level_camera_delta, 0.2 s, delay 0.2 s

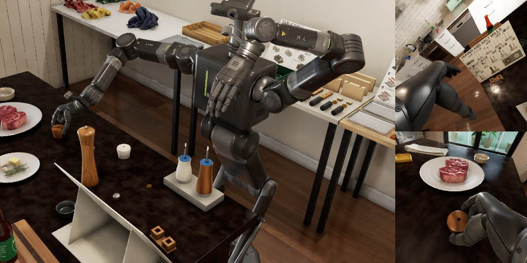R -539 1016 1634, -33 87 -37, -75 0 67, 43, tips 15 7 124, 15 86 126, 7 43 74, -10 40 66, -21 39 60. L 112 565 1085, 0 100 0, 68 0 73, 96, tips 15 12 123, 21 -106 124, 4 -106 125, -13 -107 122, -28 -104 102. Base. Camera 1056, 3 52 85, 100 -7 0

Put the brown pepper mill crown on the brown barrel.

R500500499500500500493t500505500i500496500m500500500r500500500l500500499 L500500500500500500500 B500500500
